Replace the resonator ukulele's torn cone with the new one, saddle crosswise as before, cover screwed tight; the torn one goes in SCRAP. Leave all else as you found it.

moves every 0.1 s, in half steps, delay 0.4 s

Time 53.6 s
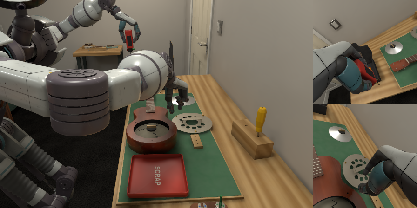C526 R516616476501600500568499573012t521534654i523580655m509554593e458549349 L456562606501600500401500486036t521474653i530418655m506417654e332553640

R461500472499462503500t501514496i502488496m501500496
R461500472499462503500t500501500i500501500m501500500
R460502470501462502500t500503500i500499500m500500499
R458502471500462500500t500504499i500497499m500500497e481504479
R460502470498462501500i501493498e484506484 Lt504473494
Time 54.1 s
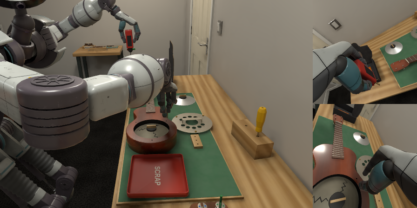C526 R506616469501600500541499591005t522539653i524575654m508554592e451549340 L456562606500600500401500486036t521474653i530418655m506417654e332553640

R462502473499464503500t499495502i499506502m500500503e486514487
R472514479499472503500m500499504e490518490
R480526486499482503500e494518494
R491518492499490503500m500500502e500510500 L500498500
R496506498
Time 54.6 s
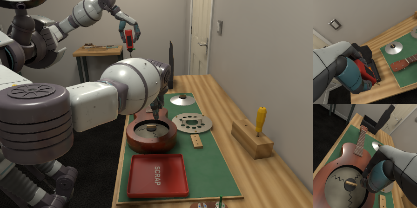C526 R494616460501600501503499600000t522547651i525569652m509554588e445552334 L456562606501600500401500486036t522474653i530418655m506417654e331553640

hold
hold
R502506503498502501500
R501512506497504499500
R500518504
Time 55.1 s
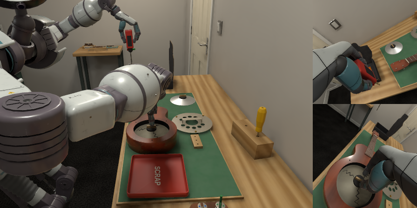C526 R491620458500600501494499600006t521539654i523577655m509554593e445555333 L456562606500600500401500486036t522474653i530418655m506417654e332553640

R498520501500502500500
R499518498
R499512498
R500506500
R500502500
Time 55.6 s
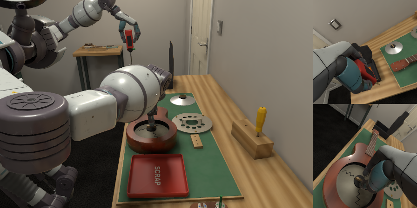C526 R492623459500600499496501600006t521539654i523577655m509554593e446556334 L456562606500600500401500486036t522474653i530418655m506417654e332553640

hold
hold
R499500498t500504499i500498500 Lt502473493
R499502498502500499500t501507499i501495500
R497504499
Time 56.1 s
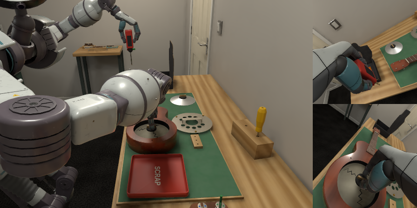C526 R492625459500600499497501600006t521539654i523577655m509554593e446557334 L456562606500600500401500486036t522474653i530418655m506417654e332553640

R498504501t500504500i500495500
Rt500503500i500495500
Rt500498500i501495500
Ri501494500
Rt500501500i500497500
Rt501507499i501495498m500500498
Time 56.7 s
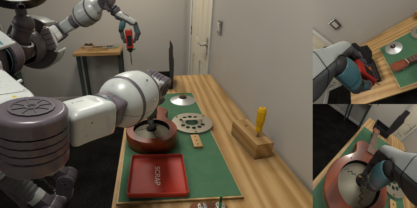C526 R491626459500600500497500600000t521545653i524572655m509554593e445557333 L456562606500600500401500486036t522474653i530418655m506417654e332553640

Rt501511497i502492496m500499496
R501498497t501513496i502489495
R501476497t501511496m500500496
R501450497t501511497m500500496e497476495
R502436478m500500496e488466486
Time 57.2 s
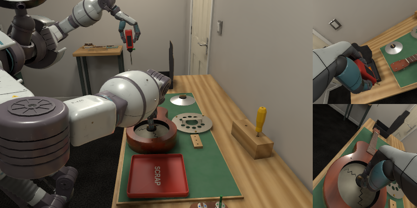C526 R491626459500600500497500600000t522545653i525568655m509554592e445557333 L456562606500600500401500486036t522474653i530418655m506417654e332553640

R506438453m500500496e473470472
R508460424e457484460
R510488405m500500496e447498454
R513500396499498503500e445504455
R514500398m500500497e443504456
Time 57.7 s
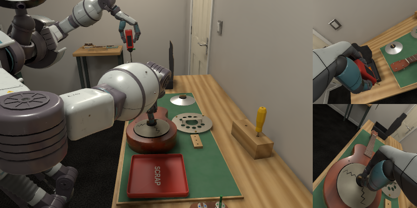C526 R492615456501600500497500600000t521547653i525568654m509553586e442551330 L456562607500600499401500486036t522474653i530418655m506417654e332553640

R513498401m500501498e447502463
R510500400e445502464
R512502399m500502498e451502470
R513506401e456500474
R511532418e467508482
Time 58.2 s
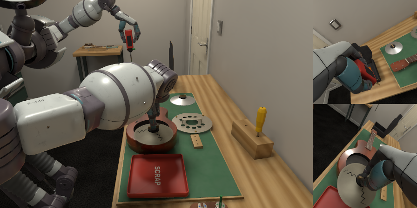C526 R495612430500600501496499600000t521547653i525568654m509554581e426552317 L456562606500600500401500486036t522474653i530418655m506417654e332553639

R507558439e477512488
R505568468
R501560490
R499536503 Lt501473493
hold
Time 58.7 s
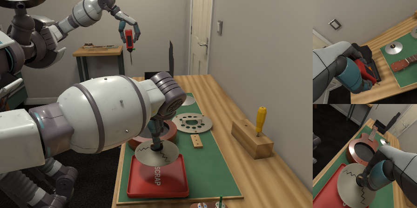C526 R498617405500600501496499600000t521547653i525568654m509556579e414554311 L456562606500600500401500486036t522474653i530418655m506417654e332553639

R500500500
hold
hold
hold
R497518499t503511497i502490497
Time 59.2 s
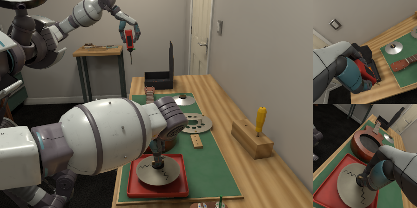C526 R498627402500600500496500600000t521547653i525568654m509556579e415556311 L456562606500600500401500486036t522474653i530418655m506417654e332553640

R495536498
R495536498
R497522499
hold
R500502500499498498500
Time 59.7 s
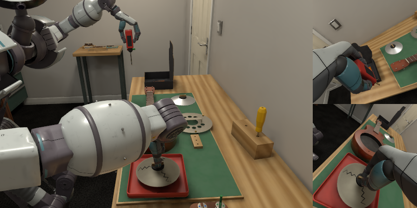C526 R497631402499600500496500600000t521547653i525568655m509556579e415558311 L456562606500600500401500486036t521474653i530418655m506417654e332553640

R500500500
R500500500500500500500
Rt502508497i501491497
Rt501503499i500497499
R500498500t500499500i500501500
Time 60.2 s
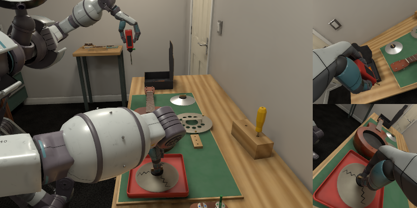C526 R497634402500600500495500600000t521547653i525568655m509556579e415559311 L456562606500600500401500486036t521474653i530418655m506417654e332553640

hold
R498492501t500499500i500501500
R500468504i500501500
R503446514t501497500i500503500e505478502
R510452547t500493500i499507500m500499506e528480514
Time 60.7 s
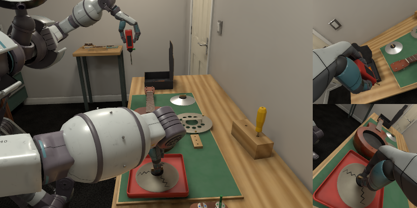C526 R497634402500600500495500600000t521546653i525570655m509556579e415559311 L456562606500600500401500486036t521474653i530418655m506417654e332553640

R517470580m500500507e553492530
R523490597t500496500m500500507e566500539
R528496602i499502500m500501505e569504546
R525500601e570508550
R523498602m500500503e570504555
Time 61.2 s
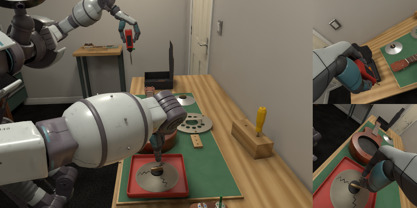C526 R499624412500600500495500600005t521540653i524575655m509555583e421556314 L456562606500600500401500486036t521474653i530418655m506417654e332553640

R523500602m500500503e566504557
R525500601e567502561
R525500601502500499500m500500502e563500563
R523500602e561500567
R523498602m500499502e558500570
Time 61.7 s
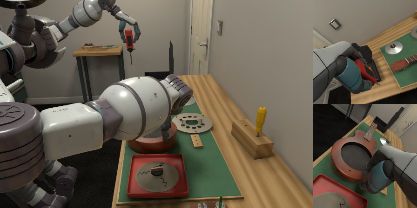C526 R507624442500600499495501600007t521539653i524577655m509555590e440557329 L456562606500600500401500486036t521474653i530418655m506417654e332553640

R522500600e556502574
R524498599e552502576
R525500601e550502580
R523500602e547502584
R523500602e544500586
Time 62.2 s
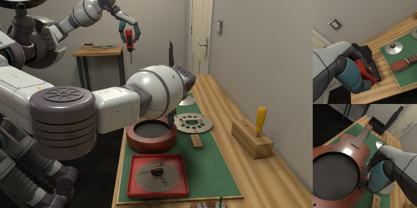C526 R514623470499600499495501600007t521539653i524577655m509555592e458557349 L456562606500600500401500486036t521474653i530418655m506417654e332553640

R525500601502500499500e539504589
R525500601e535504590
R523498602e532502592
R522502600e528502594
R525498601e523502597
